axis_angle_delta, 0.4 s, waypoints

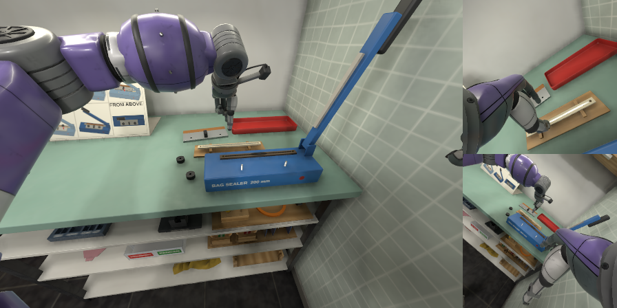R 338 -152 261, 0 0 -100, 80 60 -1, 96, tips 15 -12 123, 21 106 124, 4 106 125, -13 107 122. L 639 213 117, 0 0 -100, -85 -53 0, 26, tips 15 -18 125, 15 -76 125, 6 -43 74, -10 -40 66. Base. Head 22 37. Camera 214 32 338, 74 30 -61, 37 -93 0

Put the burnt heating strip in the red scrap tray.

right position: 0.0 0.0 0.0; thumb: 0.0 0.0 0.0
left position: -5.3 -12.7 -1.3; rotation: 0.03 -0.01 -1.00 3.3; gripper: 2.6; thumb: 0.0 0.0 0.0; index: 0.0 0.0 0.0; middle: 0.0 -0.1 -0.1; ring: 0.0 0.0 0.0
base: 0.0 0.0 0.0
